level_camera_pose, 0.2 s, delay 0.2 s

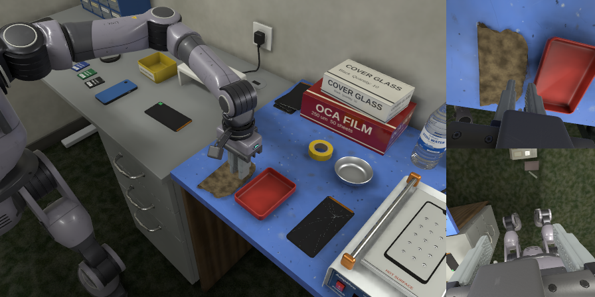R -339 275 219, 0 100 0, -71 0 -71, 94. L 10 614 554, 0 100 -1, 71 0 -70, 18. Camera 667, -3 70 71, 100 5 0
R415569305500600500429500429094 L503654389500600499571500430018

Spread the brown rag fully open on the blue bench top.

L502663388500600499572500431018
